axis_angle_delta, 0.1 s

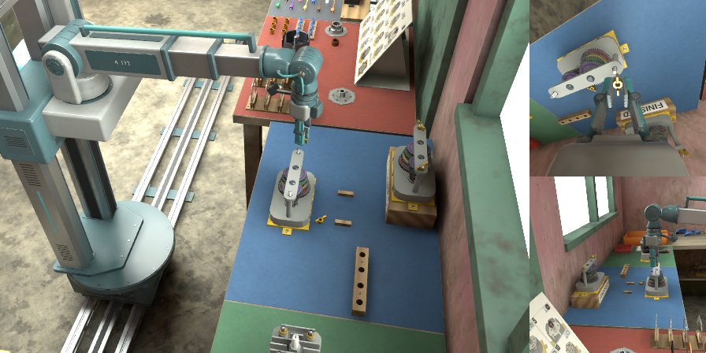R 702 -95 173, 1 0 -100, 37 93 0, 15. Camera 788 -1183 1134, -12 69 -72, 99 17 0

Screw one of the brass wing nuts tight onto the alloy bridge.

position: -0.6 -0.4 -1.0; rotation: -0.21 0.76 0.62 0.5; gripper: 0.6
